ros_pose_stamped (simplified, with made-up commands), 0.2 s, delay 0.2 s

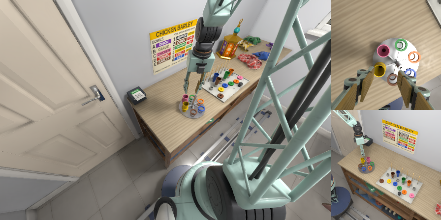R 571 -5 221, 1 0 -100, -7 -100 0, 57. Base. Camera 51 205 736, 58 -4 -81, -7 -100 0
pose: {position: {x: 0.5708, y: -0.0047, z: 0.2207}, orientation: {x: -0.999, y: 0.036, z: -0.003, w: 0.000}}
gripper: {position: 0.0575}
base: {forward: 0.0000, left: 0.0000, turn_left: 0.000}

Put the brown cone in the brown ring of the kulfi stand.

pose: {position: {x: 0.6311, y: -0.0816, z: 0.2356}, orientation: {x: -0.999, y: -0.042, z: 0.001, w: 0.001}}
gripper: {position: 0.0645}
base: {forward: 0.0000, left: -0.0003, turn_left: 0.000}
